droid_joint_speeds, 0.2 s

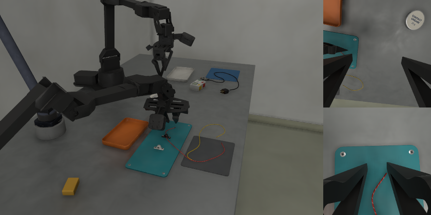R joints 56 58 38 8 58 152, 418 102 878, 15 43 -89, 98 -17 8, 26. L joints 41 9 87 -2 84 38, 369 209 1030, 2 2 -100, 6 100 2, 66. Camera 520 -700 1343, -15 88 -45, 99 17 0

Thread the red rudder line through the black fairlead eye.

[0.00, 0.00, -0.07, -0.01, 0.22, 0.05, 0.39, 0.00, 0.00, 0.00, 0.00, 0.00, 0.00, 0.00]
